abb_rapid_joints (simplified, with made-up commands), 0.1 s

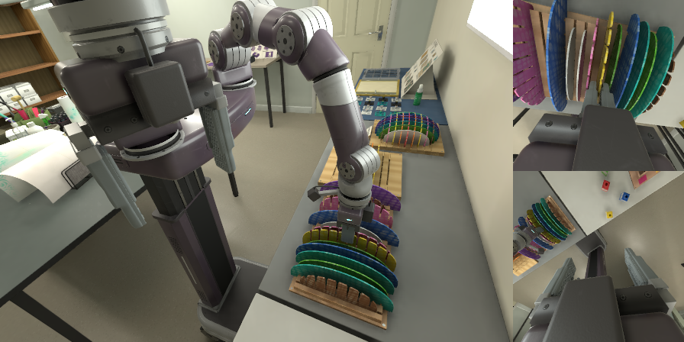R joints 36 -4 10 119 0 55 -10, 290 -353 476, 0 0 -100, -43 -90 0, 94. L joints -32 68 20 66 0 27 29, 451 -58 101, 0 0 -100, -6 -100 0, 10. Torso joints 944. Base. Camera 451 -490 613, -39 72 -58, 91 39 -13
T_ROB_R: MoveAbsJ [35.5,-4.0,10.4,119.1,0.1,54.7,-10.3], v10, fine, tool0;
T_ROB_R: g_MoveTo 94.0;
T_ROB_L: MoveAbsJ [-32.2,67.5,19.8,65.8,-0.1,26.6,28.9], v10, fine, tool0;
T_ROB_L: g_MoveTo 10.1;
Set_torso [944.0];
Set_base [0.0,0.0,0.0];

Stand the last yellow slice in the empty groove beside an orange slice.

T_ROB_L: MoveAbsJ [-32.3,67.4,19.9,66.0,-0.2,26.6,28.9], v10, fine, tool0;
T_ROB_L: g_MoveTo 0.1;
Set_base [-0.1,0.0,0.0];
